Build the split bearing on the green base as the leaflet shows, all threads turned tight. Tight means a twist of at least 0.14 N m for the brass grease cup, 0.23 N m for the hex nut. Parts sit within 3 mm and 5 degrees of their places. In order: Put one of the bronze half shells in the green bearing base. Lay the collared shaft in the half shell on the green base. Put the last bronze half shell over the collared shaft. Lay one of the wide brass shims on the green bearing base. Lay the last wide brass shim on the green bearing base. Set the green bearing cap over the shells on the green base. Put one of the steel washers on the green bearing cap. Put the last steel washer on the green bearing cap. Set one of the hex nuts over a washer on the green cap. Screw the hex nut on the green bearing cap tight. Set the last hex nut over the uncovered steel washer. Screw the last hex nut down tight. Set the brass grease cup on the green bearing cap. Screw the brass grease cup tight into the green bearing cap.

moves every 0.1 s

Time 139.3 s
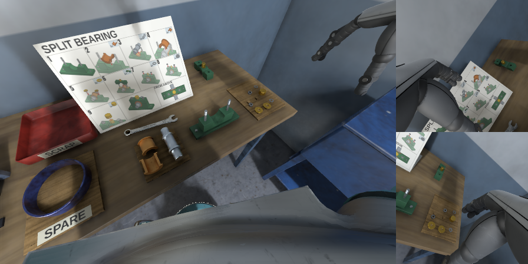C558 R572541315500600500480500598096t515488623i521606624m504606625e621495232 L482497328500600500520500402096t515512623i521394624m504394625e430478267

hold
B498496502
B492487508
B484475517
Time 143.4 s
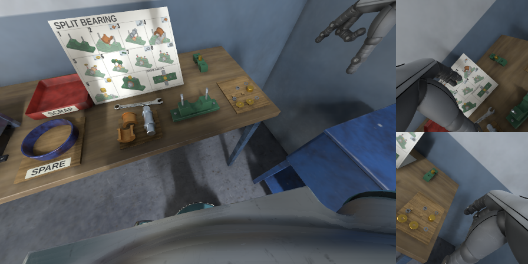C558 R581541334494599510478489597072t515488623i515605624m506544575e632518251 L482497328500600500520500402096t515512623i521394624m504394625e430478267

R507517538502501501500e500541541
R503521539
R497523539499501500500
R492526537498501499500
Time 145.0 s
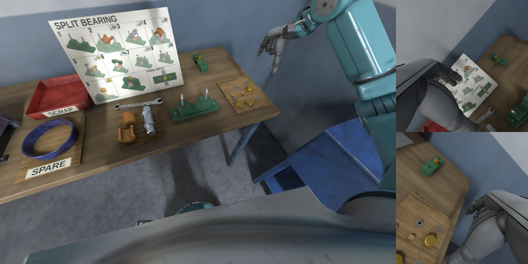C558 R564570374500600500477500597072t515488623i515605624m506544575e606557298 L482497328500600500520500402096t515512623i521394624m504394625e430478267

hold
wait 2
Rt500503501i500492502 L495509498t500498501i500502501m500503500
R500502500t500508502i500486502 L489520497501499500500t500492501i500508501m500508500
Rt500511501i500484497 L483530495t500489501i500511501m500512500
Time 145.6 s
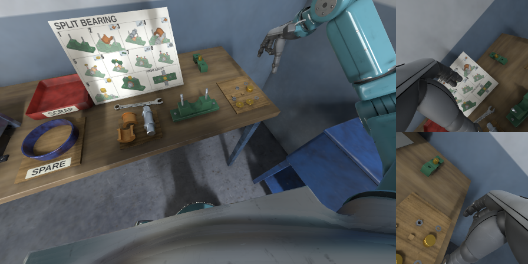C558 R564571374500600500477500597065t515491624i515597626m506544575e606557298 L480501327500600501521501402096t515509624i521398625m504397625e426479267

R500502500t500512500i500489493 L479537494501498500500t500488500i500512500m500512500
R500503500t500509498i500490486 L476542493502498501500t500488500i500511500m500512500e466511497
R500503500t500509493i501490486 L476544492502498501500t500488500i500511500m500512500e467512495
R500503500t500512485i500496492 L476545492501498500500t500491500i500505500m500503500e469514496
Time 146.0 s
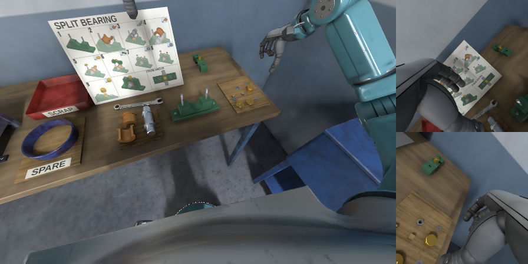C558 R564572374500600500477500597044t515504623i515581614m506544575e606557298 L472516325499600503523503403069t515495624i521412626m504411625e412483266

R500503500t500511485i500497496 L475544493501498500500t500498500i500501500m500501500e472515497
R500504500t500507493i500499499 L475544493501498501500t500497500i500502500m500502500
R500504500t500505503i502492497m500500498 L476545492501498501500t500487499i500510499m500506499
R500504500t500501497i500499499m500500499 L476545492501498500500t500499500i500502500m500502500
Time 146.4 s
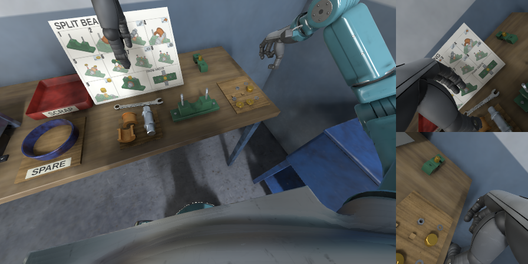C558 R564573374500600500477500597028t516517611i516575608m506544574e607558298 L460538321498600505526506404053t515486624i521419625m504417625e400491264

R500504500t500503497i500497499m500500499 L475544493502498500500m500501500
R500504500t499497497i499503501m500500501 L475544493502498501500e479518495
R500503500t500499498 L476545492501498501500e481518495
R500503500 L476545492501498501500
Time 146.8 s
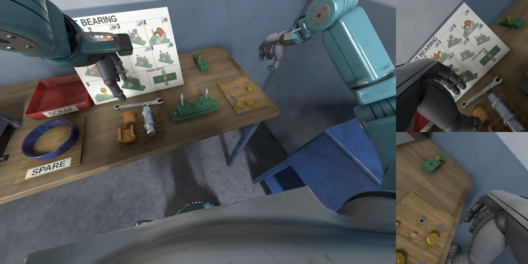C558 R564575374500600500477500597028t515517608i516575608m506544574e607558297 L449557318497600508529508405055t515488624i521418626m504418625e390499263

R500503500 L475544493502497501500
R500502500 L475544493
R500501500 L477543493501498500500e484525495
R500502500 L481538494502498500500
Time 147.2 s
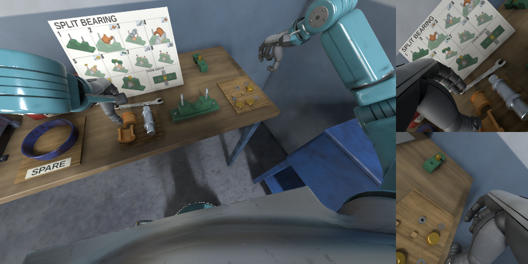C558 R564576374500600500477500597028t516517607i516576608m506544574e607559297 L439576315497599510532511406056t515488624i521418626m504418625e383510261

L486533495
L490531497501499501500
R500501500 L494529498
L497524499e501511506
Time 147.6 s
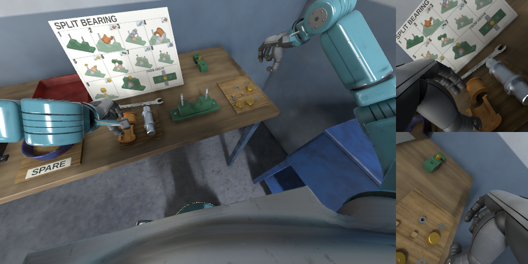C558 R564576374500600500477500597028t516517607i516576608m506544574e607559297 L434590313496599512533513407056t515488624i521418626m504418625e380519261

L499519500
L500510501
L500504500
hold
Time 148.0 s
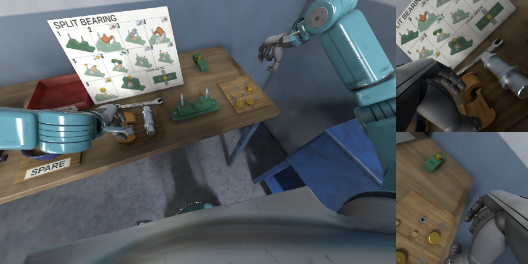C558 R564576374500600500477500597028t516517607i516576608m506544574e607559297 L434594313496599512534513407056t515488624i521418626m504418625e380521263

hold
L501507500
L502514499499499500500
L502518499
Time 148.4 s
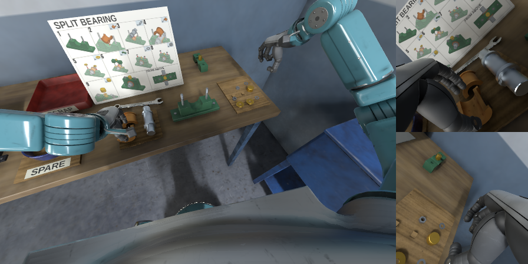C558 R564576374500600500477500597028t516517607i516576608m506544574e607559297 L434597313496599511534512407056t515488624i521418626m504418625e381523264

L501518500
L500516500
L500513500
L500508500
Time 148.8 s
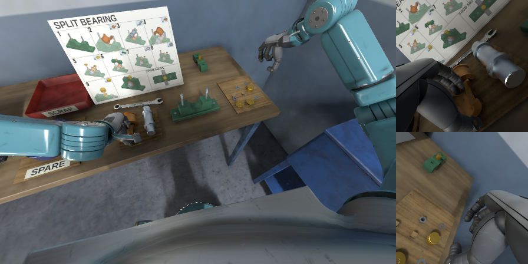C558 R564576374500600500477500597028t516517607i516576608m506544574e607559297 L435604313496599511534512407056t515488624i521418626m504418625e382528266

hold
hold
Lt500497500i500503500m500503500
Lt500495500i500505500m500505500
Lt500495500i500505500m500505500
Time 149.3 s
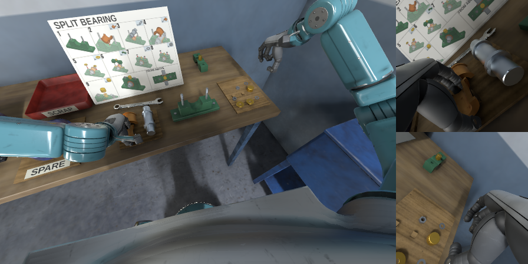C558 R564576374500600500477500597028t516517607i516576608m506544574e607559297 L435605313496599511534512407051t515486624i521420626m504420625e382528266

Lt500496500i500501500m500499500
Lt499500500i500501500m499500500
Lt500491499i500506499m500503499
Lt501482497i500513498m500507499
Lt502477495i500516497m501509498
hold
Lt502476495i499516497m500509498
hold
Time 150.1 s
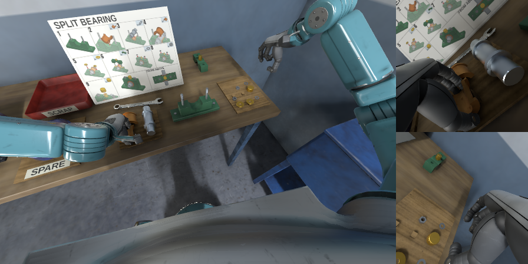C558 R564576374500600500477500597028t516517607i516576608m506544574e607559297 L435605313496599511534512407044t515482624i522423625m504422625e382528266

hold
hold
L500489500t502478495
L501477500
L507466504501500500500
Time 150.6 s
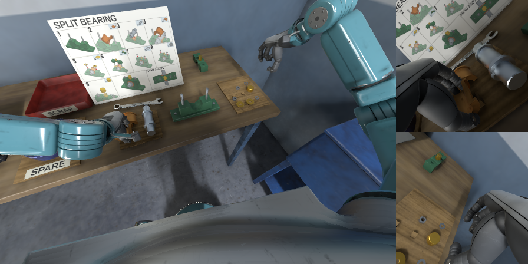C558 R564576374500600500477500597028t516517607i516576608m506544574e607559296 L435601313496599511534512407044t516483624i521424625m504423625e381526265

L516460508
L529465515502500500500t501479496i500514498m500507499
L538475521503500501500e533483530
L544481523503500501500e543485534
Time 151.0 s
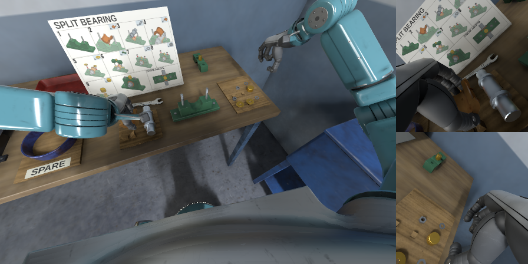C558 R564576374500600500477500597028t516517607i516576608m506544574e607559297 L446587319495599514534514407044t516483624i521424625m504423625e389518272

L545482523503500501500t501480496
L545483523504501501500t501481496i499513497
L545485523504501501500i499512498m500506499
L545487524504500501500t501482497e545495520
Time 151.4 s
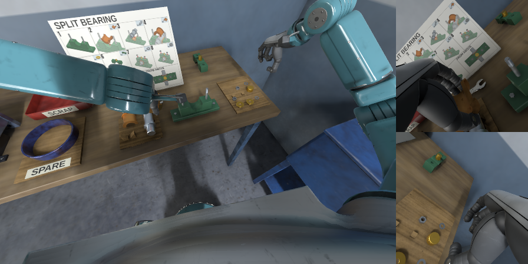C558 R564576374500600500477500597028t516517607i516576608m506544574e607559297 L465580329493598518534520408045t516483624i521424625m504423625e408515284

L546490524503500501500e548498518
L547494524504501501500e549500515
L546498524504501501500
L543500523504501501500e543515511
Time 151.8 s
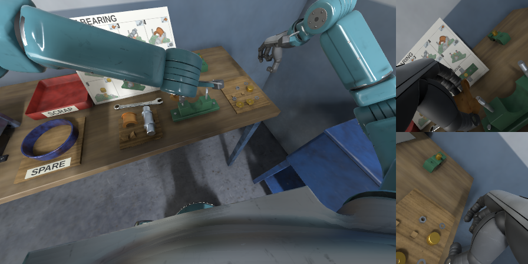C558 R564576374500600500477500597028t516517607i516576608m506544574e607559296 L482578339492597522533524409045t516483625i521424625m504423626e428515291

L539505519503500501500i500511498e534529510
L527514514e522537508
L515523509502500500500e511539505
L505529504e503541503
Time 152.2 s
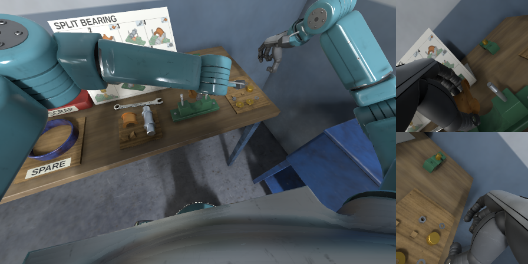C558 R564576374500600500477500597028t516517607i516576608m506544574e607559296 L497583347490596525533527410045t516483625i521424625m504423626e439530294

L501529500e499540501
L499526500e498534499
L499519500e498526498
L500511499e499515498
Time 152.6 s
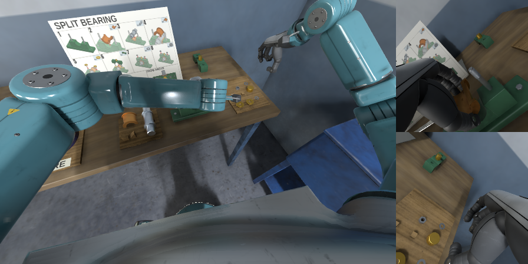C558 R564576374500600500477500597028t516517607i516576608m506544574e607559296 L497594347490596526533528410045t516483625i521424625m504423626e439544294

hold
hold
L500499500
hold
L500500502499500500500
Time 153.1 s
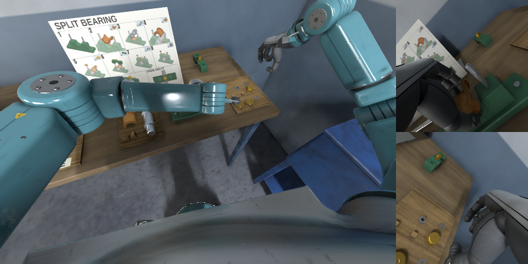C558 R564577374500600500477500597028t516517607i516576608m506544574e607559296 L497595347491596526533528410045t516483625i521424625m504423626e439546294

L500501503499499501500e501506499
L500503502499499501500e502510499
L500504500e501511499
L500504500e500510498
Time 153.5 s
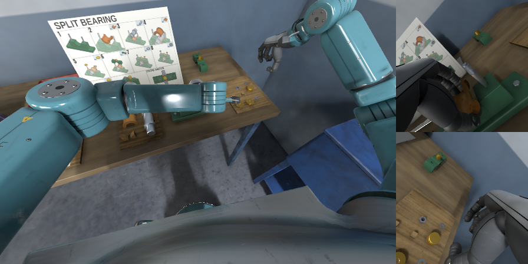C558 R564576374500600500477500597028t516517607i516576608m506544574e607559296 L497596347489596525533527410045t516483625i521424625m504423626e440549294

L499504500e500509498
L499503501e499508498
L499501502e499507499
L499500503499500499500
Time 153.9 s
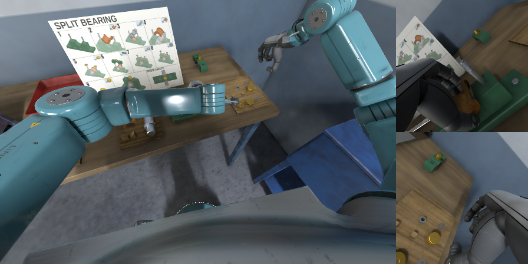C558 R564576374500600500477500597028t516517607i516576608m506544574e607559296 L497598348489596525533527410045t516483625i521424625m504423626e440552293

L499500502496500498500
L500502501491500497500
L500503501488500496500
L500505500490500496500
